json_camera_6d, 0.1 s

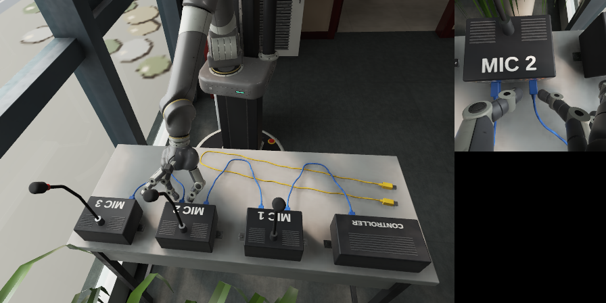R -141 138 916, 0 92 39, -97 -10 23, 26, tips 0 -26 176, 30 119 161, 0 24 178, -30 120 161. Base. Camera 831, -8 -66 -74
{"arm": {"position": [-0.141, 0.138, 0.916], "rotation": [-0.248, 0.376, -0.893, -0.969, -0.100, 0.227], "gripper": 0.026, "thumb": [0.000, -0.026, 0.176], "index": [0.030, 0.119, 0.161], "middle": [0.000, 0.024, 0.178], "ring": [-0.030, 0.120, 0.161]}, "base": [0.000, 0.000, 0.000]}

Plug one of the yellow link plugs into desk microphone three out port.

{"arm": {"position": [-0.101, 0.115, 0.918], "rotation": [-0.187, 0.382, -0.905, -0.982, -0.049, 0.182], "gripper": 0.027, "thumb": [0.000, -0.027, 0.176], "index": [0.030, 0.124, 0.157], "middle": [0.000, 0.024, 0.178], "ring": [-0.030, 0.125, 0.157]}, "base": [0.000, 0.000, 0.000]}
